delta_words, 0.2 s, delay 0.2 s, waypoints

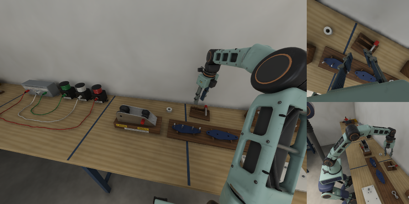R 299 458 588, 1 99 11, 87 -6 49, 44. Base. Camera 615, 0 64 77, 100 0 0

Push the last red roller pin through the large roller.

R right 43 down 1 away 20 tipaway 3 cw 17 B500500500
